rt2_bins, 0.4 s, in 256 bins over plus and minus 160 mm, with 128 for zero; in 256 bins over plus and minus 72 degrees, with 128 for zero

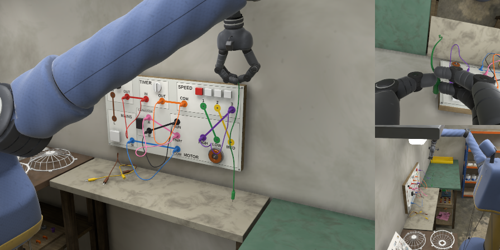R 730 -465 1299, 22 0 -98, -13 99 -3, 0, tips 0 -13 159, 15 3 161, -15 12 161. Base. Camera -398 -933 1526, 83 48 -29, 50 -87 -1

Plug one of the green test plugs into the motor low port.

0 128 128 128 128 128 128 255 128 128 128 128 128 128 128 128 128 128 128 128
